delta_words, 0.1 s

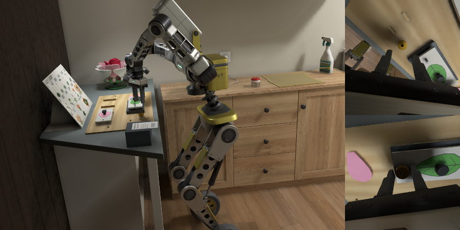R -265 578 2006, 0 100 0, 22 0 -98, 37. L -214 544 1775, 0 100 0, -66 0 75, 47. Base. Camera 645, -2 34 94, 100 7 0

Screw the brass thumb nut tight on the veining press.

R ccw 31 open 1 L right 0 B500500500
